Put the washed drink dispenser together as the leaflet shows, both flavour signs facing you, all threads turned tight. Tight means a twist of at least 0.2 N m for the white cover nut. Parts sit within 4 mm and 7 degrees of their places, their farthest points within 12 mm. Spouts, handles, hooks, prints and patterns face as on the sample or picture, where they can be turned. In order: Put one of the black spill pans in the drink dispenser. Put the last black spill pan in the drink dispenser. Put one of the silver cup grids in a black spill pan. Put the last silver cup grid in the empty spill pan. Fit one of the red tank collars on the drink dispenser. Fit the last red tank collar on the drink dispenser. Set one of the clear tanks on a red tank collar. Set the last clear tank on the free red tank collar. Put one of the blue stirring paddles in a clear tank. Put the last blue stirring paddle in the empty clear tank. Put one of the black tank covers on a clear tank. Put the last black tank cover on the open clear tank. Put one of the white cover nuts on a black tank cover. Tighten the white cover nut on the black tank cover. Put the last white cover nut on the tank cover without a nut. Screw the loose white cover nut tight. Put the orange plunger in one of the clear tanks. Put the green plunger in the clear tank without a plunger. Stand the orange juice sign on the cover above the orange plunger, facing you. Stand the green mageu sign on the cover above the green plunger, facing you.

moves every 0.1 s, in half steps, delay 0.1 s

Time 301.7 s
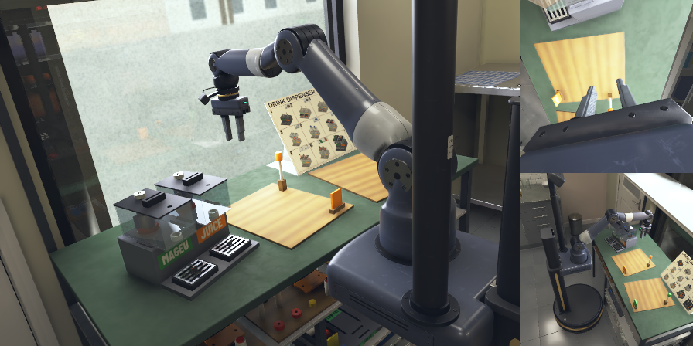C522 R472593567499600500416500555039e522527500

R576512569501482498500
R578514570500482500500
R576524569500482500500
R570536565500484500500
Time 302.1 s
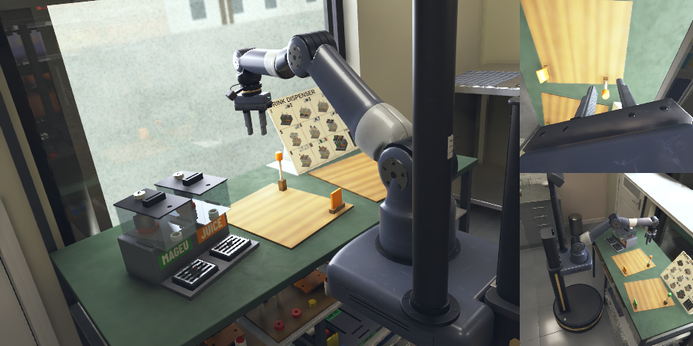C522 R489596583500600500410500543039e528534509

R560546553500486500500
R539554534
R522550517503496499500
R508536506
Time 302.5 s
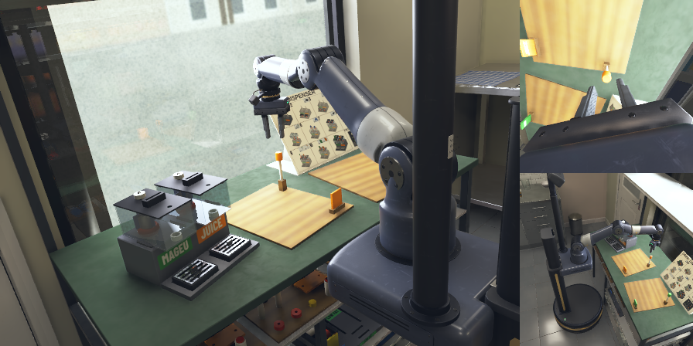C522 R499605593500600499406500535039e532541515

R503520499
R499510497500500500500
R499504497
hold
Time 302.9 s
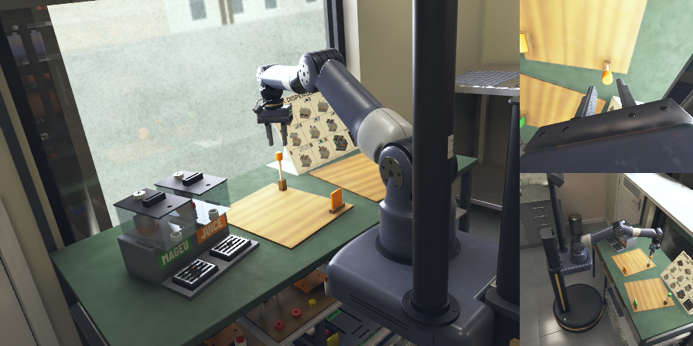C522 R500611594500600500406500534039e532543516

hold
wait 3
R501498496
hold
hold
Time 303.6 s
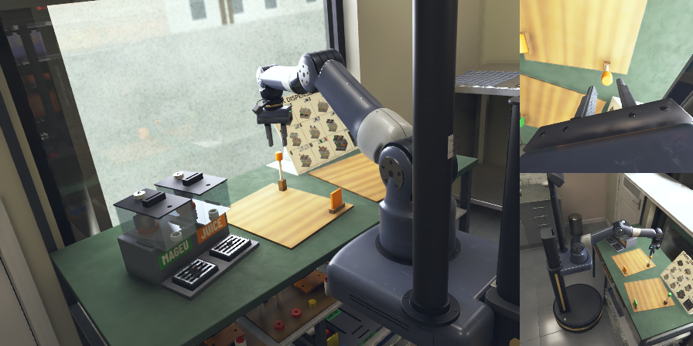C522 R500612593500600500406500534039e532542516

hold
R500512500
R500524500
R501534498
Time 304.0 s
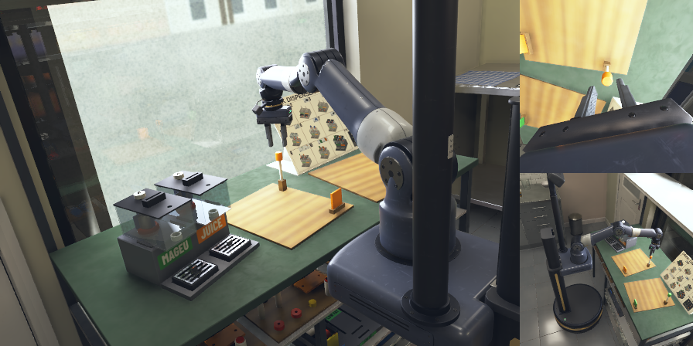C522 R500613593500600500406500534039e532543516

R501536498
R501534498
R501528498
R501518498
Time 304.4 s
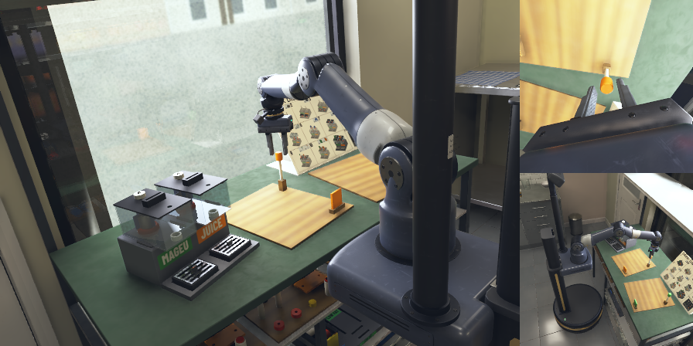C522 R500621593500600500406500534039e531546517

R501510498
hold
hold
R501498498500500500461
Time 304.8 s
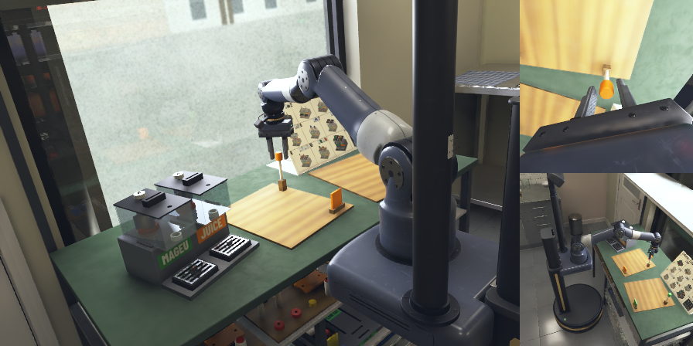C522 R499623593500600500406500534039e531546517

hold
hold
hold
hold
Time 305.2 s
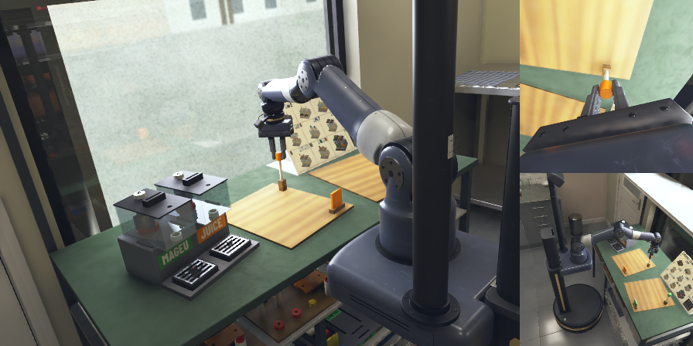C522 R499623593500600500406500534022e531546517

hold
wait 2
R501480498
R501462498
R501446498
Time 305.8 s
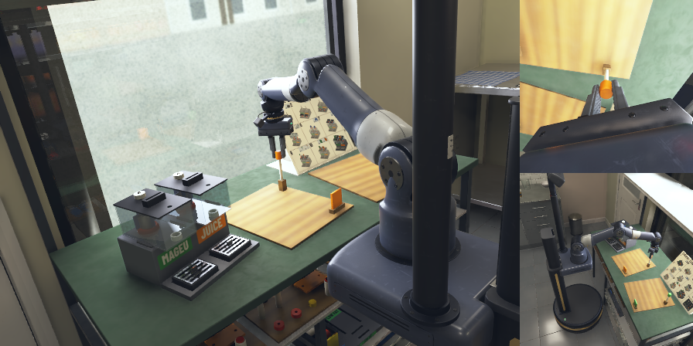C522 R499620593500600500406500534022e531545517

R501438496
R493430485500496500500
R484426470500490500500
R473428447500482500500
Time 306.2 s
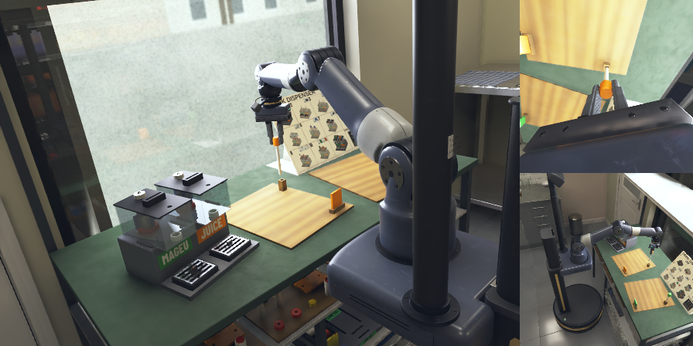C522 R498605590500600500405500531022e531538513

R463434431500476500500
R456440419500474500500
R454448415500472500500
R453452412499470502500
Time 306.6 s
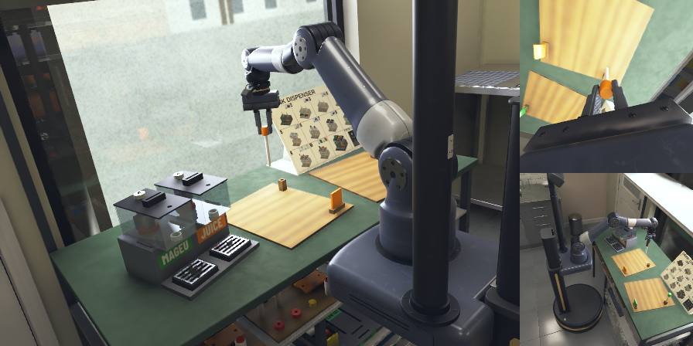C522 R489593574500600501401500512022e529523501

R452454411497470501500
R452458411498472499500
R450458410500470500500
R453458412500470500500
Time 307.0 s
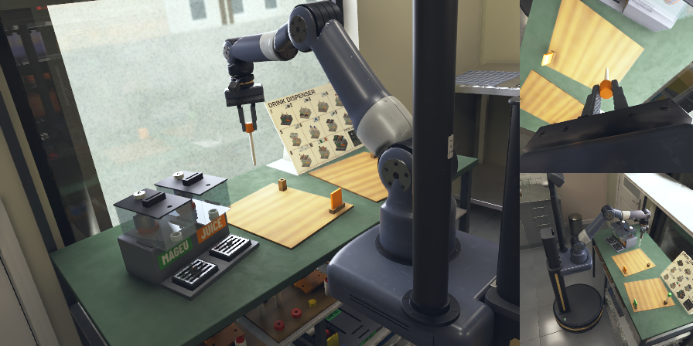C522 R479585557500600500400500493022e527515491

R455458411498470499500
R453458410497470501500
R452456411499470502500
R452458411500470500500
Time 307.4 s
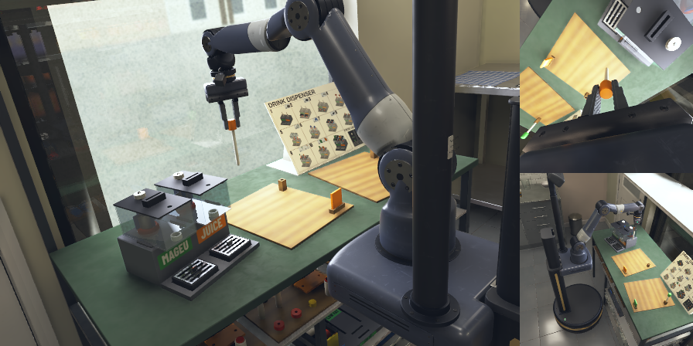C522 R467575536500600500405500467022e526507477

R453460410500472500500
R451464408499470502500
R453470412499470502500
R458484420500474500500
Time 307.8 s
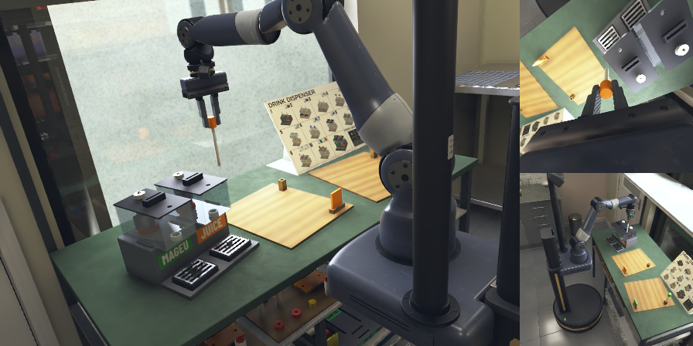C522 R456567517500600500415500447022e524504468

R466500436500478500500
R483514464
R496520488497496501500
R501518498
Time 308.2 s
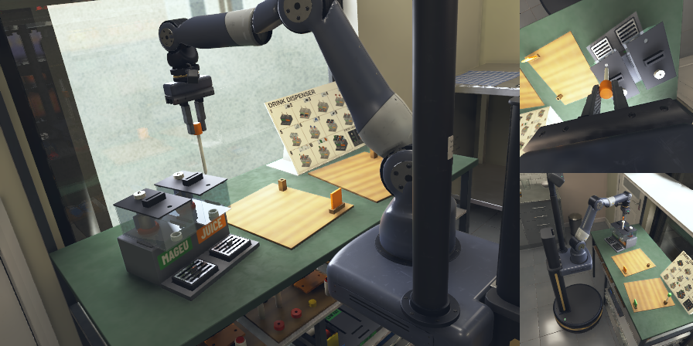C522 R451569508500600500421500439022e523503464

R502510501500500500500
hold
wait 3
R504500501
hold
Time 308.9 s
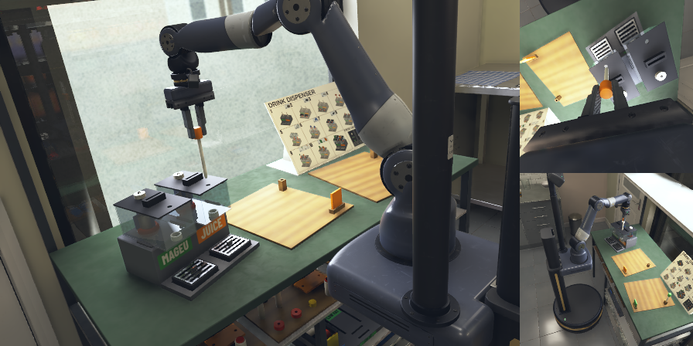C522 R451571508500600500421500439022e522504465

R504498501
hold
R504498501
hold
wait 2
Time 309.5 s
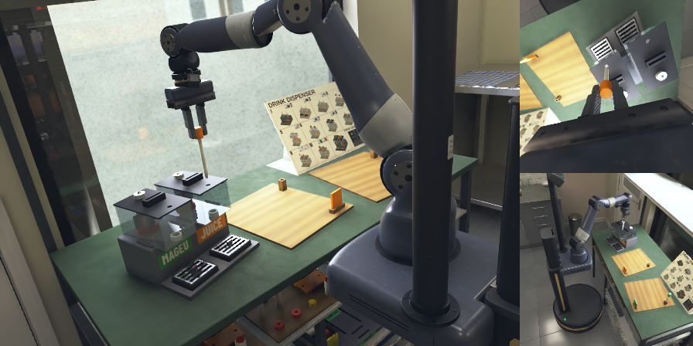C522 R451571508500600500421500439022e522503465

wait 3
R503510499
R501522498502500501500
R501526498
R503522499
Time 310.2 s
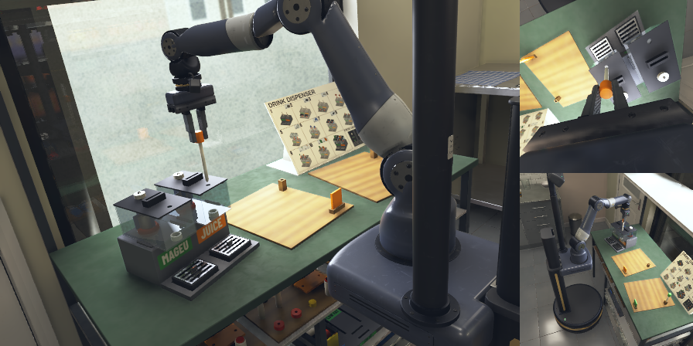C522 R451575508500600501421500439022e522504465

R504524501
R503532499
R503546499
R503556499
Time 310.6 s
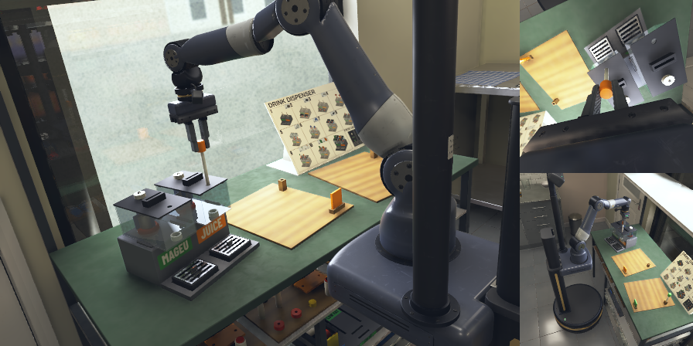C522 R451583508500600500421500439022e521504465

R503556499
R503546499
R503532499
R503524499
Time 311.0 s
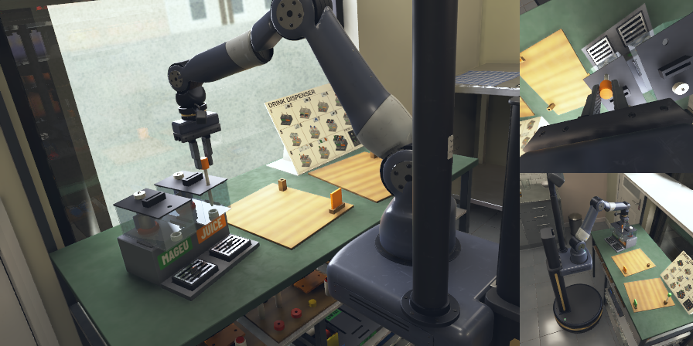C522 R451593508500600501421500439022e519506467

R503526499
R503530499
R503532499
R503532499
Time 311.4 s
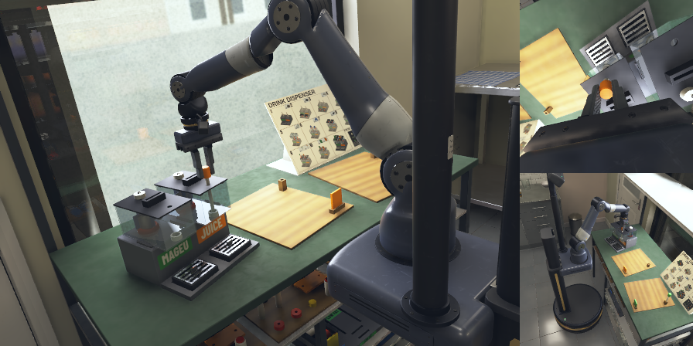C522 R451600508500600501421500439022e517508468

R503524499
R503516499
R503508499
hold
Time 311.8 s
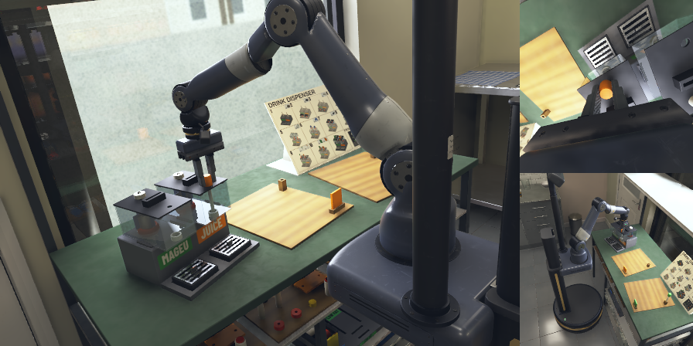C522 R451604508500600501421500439022e516509468

hold
R503500499
R503498499499500502510
hold
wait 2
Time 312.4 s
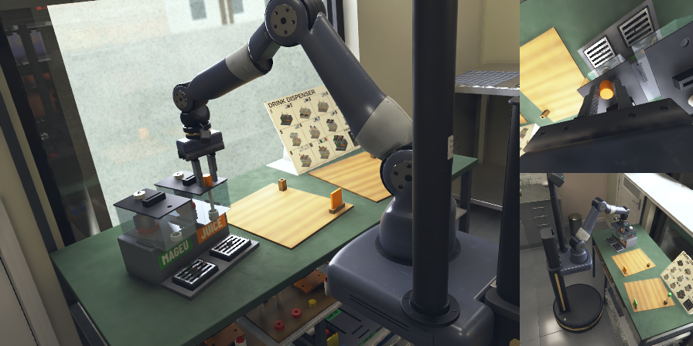C522 R451604508499600500421500439032e516509469

R503496499
R503480499
R503462502
R510448510502502501500
R521440519503502502505
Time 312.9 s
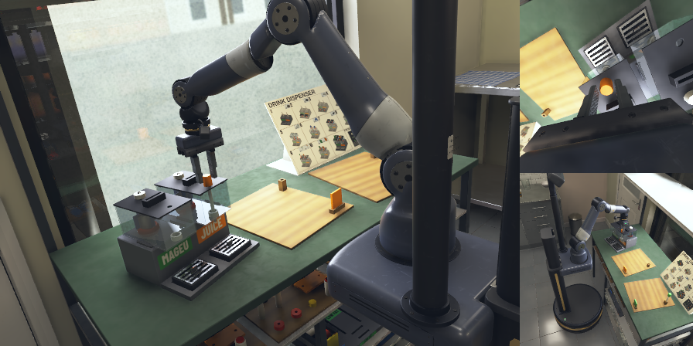C522 R451599508499600500421500439032e518507468

R545446541505506503500
R565462564507508505500
R577480575508510506500
R581490577510510507500
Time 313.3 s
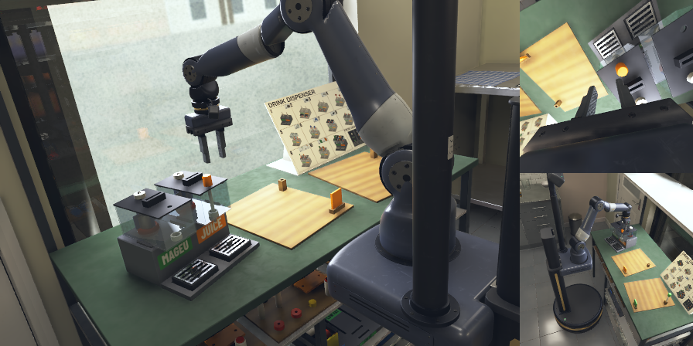C522 R462589519496600504418500443037e528502468

R581496577511510505500
R579500579511510505500
R579504576511510505500
R581504577510510507500
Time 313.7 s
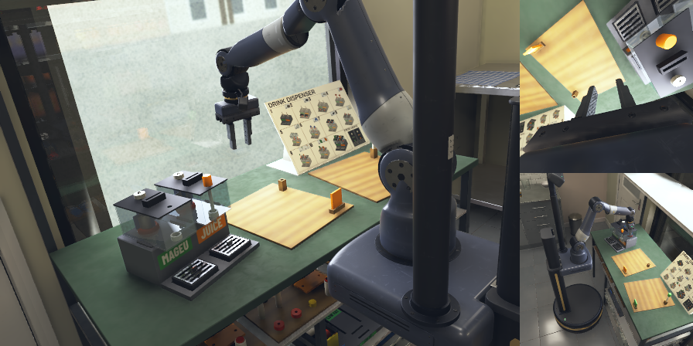C522 R479589535493599512414500449037e536500471

R581502577511510505500
R579504576511510505500
R579504576511510505500
R581504577511510505500
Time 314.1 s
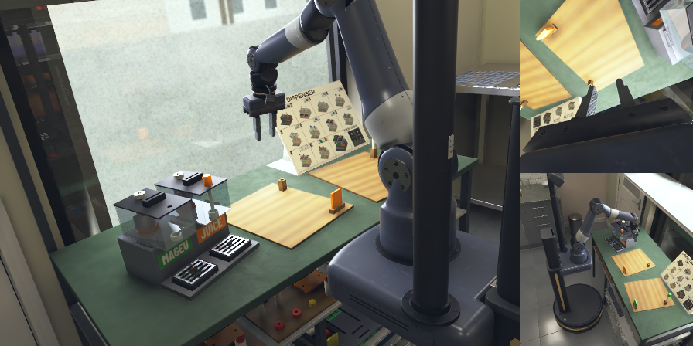C522 R496590552489597521410499456037e543499475

R579502576512510503500
R579502579512512503500
R578502578512512503500
R579504576512510503500
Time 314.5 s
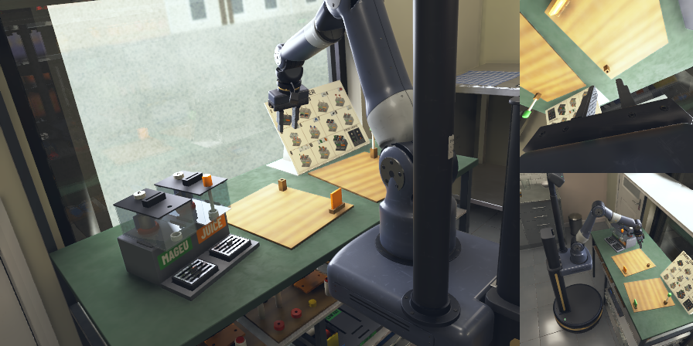C522 R513591569488595529407500463037e548501482

R579502576512510503500
R580504574512510503500
R581502577512510503500
R579502576512510503500
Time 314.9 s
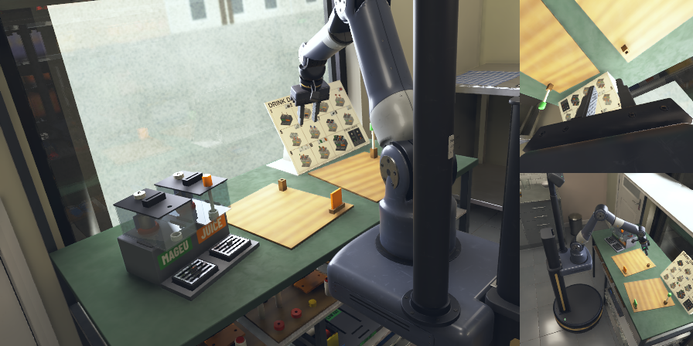C522 R530592586488592538405500470037e554505490

R579502576512510503500
R580504574512510503500
R582504575512510503500
R581502577513512502500
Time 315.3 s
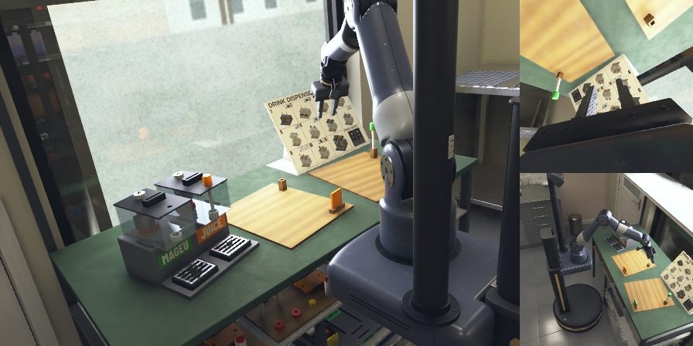C522 R547592603488588546403499477037e560511499

R581502577513512502500
R578502573512510501500
R578502573512510501500
R580504574513510502500
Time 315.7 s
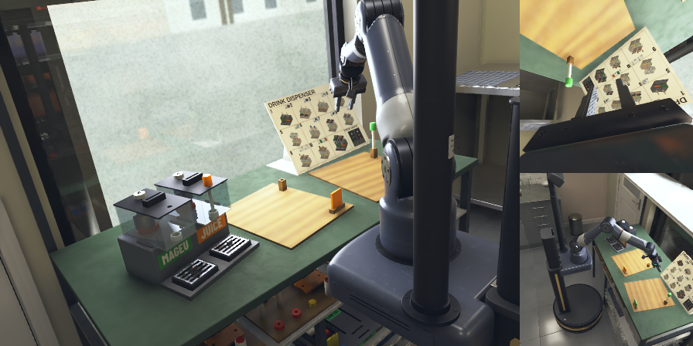C522 R562593618491584554401500484037e565518506

R580508574513510502500
R580512574513510502500
R577522572512510501500
R571532566512510501500
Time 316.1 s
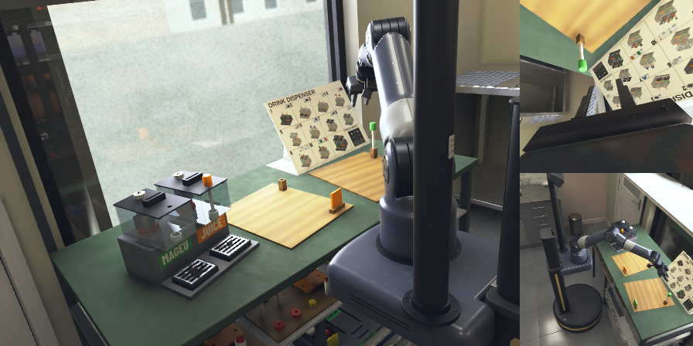C522 R580595634494579561400500491037e573532516

R553546551510508500500
R535554534507506500500
R516546516
R503530502
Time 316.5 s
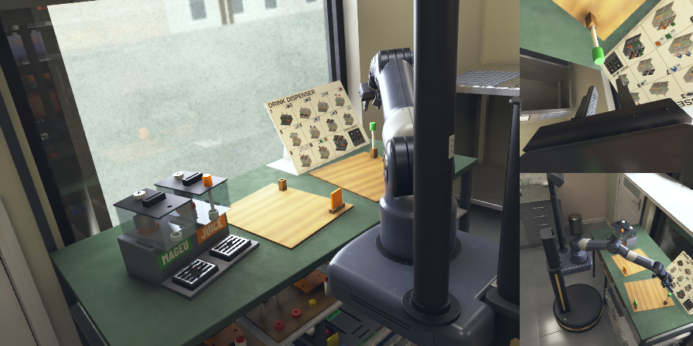C522 R592606646498575566400499497037e579553525

R499514497
R498508496
R499502497
hold
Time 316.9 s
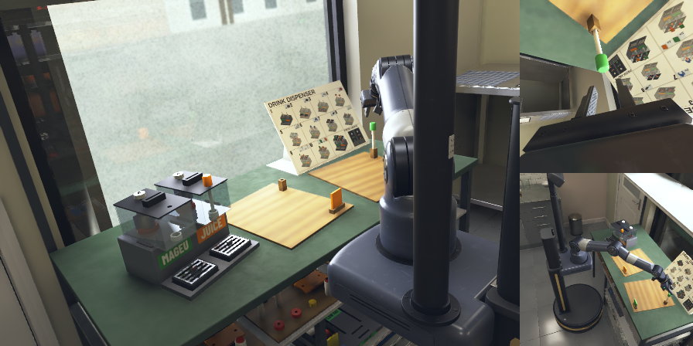C522 R592610647498574567400500497037e579553525

hold
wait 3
R496496495
hold
hold
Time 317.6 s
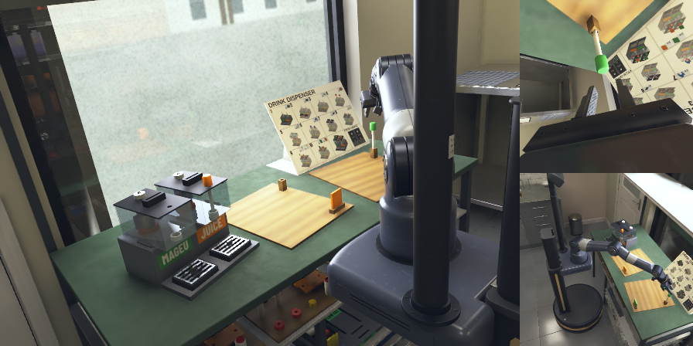C522 R592609646498574567400500497037e578552525

hold
R499512497
R499524497
R499534497
